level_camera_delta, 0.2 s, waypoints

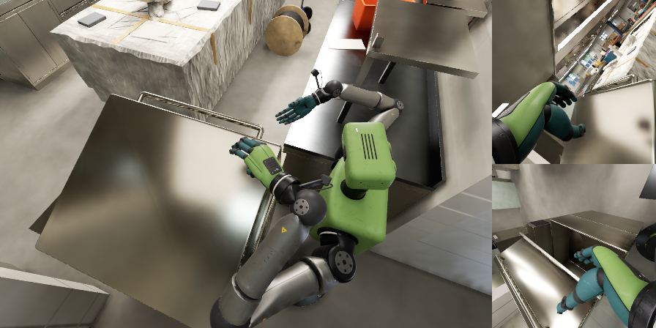R 167 717 740, -84 -9 -54, -31 89 33, 96, tips 15 -12 123, 21 106 124, 4 106 125, -13 107 122, -28 104 102. L 4 519 351, -53 72 44, 29 65 -70, 52, tips 15 -14 124, 21 -80 125, 4 -81 125, -12 -81 122, -28 -83 109. Camera 2007, 0 84 55, 100 0 0

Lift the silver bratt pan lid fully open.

R469525492488489499500i500500500r500500500 L515503524481510518501t500500500i500499500m500500500r500500500
